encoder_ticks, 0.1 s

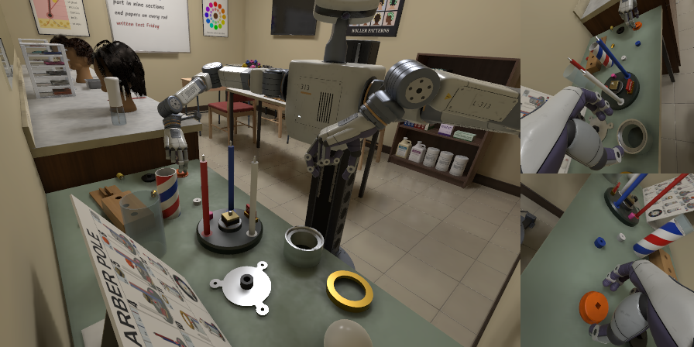R joints 90 90 -107 110 116 -49 -65, 421 -380 40, 6 -3 -100, 38 93 0, 61, tips 15 9 124, 23 85 126, 6 85 125, -10 40 66, -21 39 60. L joints 106 76 -92 124 111 -64 -16, 422 222 224, 0 0 -100, -44 90 0, 49, tips 16 -15 124, 24 -79 125, 6 -79 126, -10 -40 66, -22 -39 59. Torso joints 575. Base. Camera 932 446 470, -69 -58 -44, -66 75 5
3068,3071,828,3295,3369,1490,1310,61,15,9,124,23,85,126,6,85,125,-10,40,66,-21,39,60,3258,2907,1004,3459,3315,1325,1863,49,16,-15,124,24,-79,125,6,-79,126,-10,-40,66,-22,-39,59,575,0,0,2048

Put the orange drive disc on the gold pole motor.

3043,3060,814,3284,3375,1523,1286,61,15,9,124,24,85,126,6,85,125,-10,40,67,-21,39,59,3258,2907,1003,3459,3315,1325,1863,49,16,-15,124,24,-79,125,6,-79,126,-10,-40,66,-22,-39,59,575,0,0,2048
